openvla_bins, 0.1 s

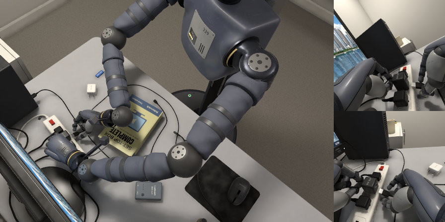R -337 82 1067, -58 70 42, -61 -71 34, 14, tips 15 26 125, 15 67 126, 6 43 74, -10 40 66, -22 39 60. L -387 109 1008, -46 3 89, 67 66 33, 0, tips 11 -44 121, 20 -51 125, 6 -43 68, -10 -42 61, -22 -41 55. Base. Camera 1028, 7 -47 -88

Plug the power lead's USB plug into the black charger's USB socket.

128 128 128 128 128 128 32 128 131 129 128 126 128 128 128 128 128 128 128 128 128 128 128 128 128 128 128 128 0 128 128 128 128 128 128 128 128 128 128 128 128 128 128 128 128 128 128
